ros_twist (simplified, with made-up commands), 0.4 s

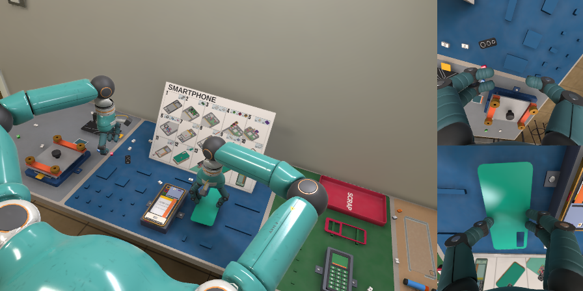R 510 -63 40, 1 1 -100, -8 100 1, 54, tips 0 -37 146, 12 34 147, -12 34 147. L 537 323 109, -4 1 -100, -96 -27 4, 47, tips 0 33 130, 12 -32 131, -12 -32 131. Base. Camera -161 -262 881, 73 20 -65, 34 -94 9

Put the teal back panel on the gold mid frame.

right_twist: {linear: {x: -0.001, y: 0.000, z: 0.016}, angular: {x: 0.00, y: 0.00, z: 0.00}}
right_gripper: {position: 0.039}
right_thumb: {thumb_x: 0.000, thumb_y: 0.000, thumb_z: 0.000}
right_index: {index_x: 0.000, index_y: 0.000, index_z: 0.000}
right_middle: {middle_x: 0.000, middle_y: 0.000, middle_z: 0.000}
left_twist: {linear: {x: 0.000, y: 0.000, z: 0.000}, angular: {x: 0.00, y: 0.00, z: 0.00}}
left_gripper: {position: 0.048}
left_thumb: {thumb_x: 0.000, thumb_y: 0.000, thumb_z: 0.000}
left_index: {index_x: 0.000, index_y: 0.000, index_z: 0.000}
left_middle: {middle_x: 0.000, middle_y: 0.000, middle_z: 0.000}
cmd_vel: {linear: {x: 0.000, y: 0.000}, angular: {z: 0.000}}
